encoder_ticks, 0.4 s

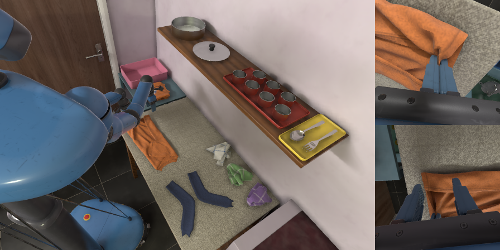R joints -6 44 52 -3 -92 -138, 686 -165 123, 6 -5 -100, -59 -81 0, 50. L joints -22 41 41 17 -80 -16, 595 -61 41, -8 -28 -96, 57 78 -27, 5. Torso joints 725. Base. Camera -297 -578 1147, 66 10 -75, 23 -97 7
1981,2545,2637,2014,996,478,50,1798,2513,2509,2240,1140,1862,5,725,0,0,2048

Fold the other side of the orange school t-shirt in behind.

1981,2545,2638,2014,995,477,50,1843,2645,2218,2348,1237,1747,4,725,0,0,2048
